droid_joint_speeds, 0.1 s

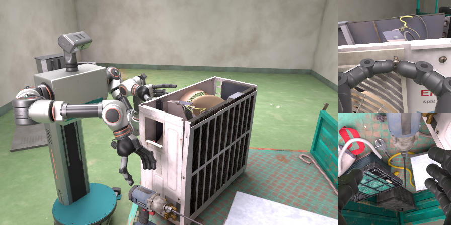R joints 104 32 -101 72 91 -70 -50, 802 -277 1005, 40 8 -91, -3 100 7, 82, tips 0 -51 145, 23 49 147, 0 49 147, -23 49 147. L joints 42 -8 -20 125 161 80 -88, 652 59 1162, 100 -1 0, -1 -98 -17, 3, tips 0 12 129, 23 -82 143, 0 -9 131, -23 -86 141. Torso joints 598. Base. Camera 1362 -867 1583, -55 74 -39, 80 60 1

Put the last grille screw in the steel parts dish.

[0.00, 0.00, 0.00, 0.00, 0.00, 0.00, 0.00, 0.35, 0.000, 0.000, 0.000, 0.000, 0.000, 0.000, 0.000, 0.000, 0.000, 0.000, 0.000, 0.000, -0.05, 0.00, -0.03, 0.13, -0.02, 0.08, -0.02, 1.00, 0.000, 0.000, 0.000, 0.000, 0.000, 0.000, 0.000, 0.000, 0.000, 0.000, 0.010, 0.007, 0.000, 0.000, 0.000, 0.00]
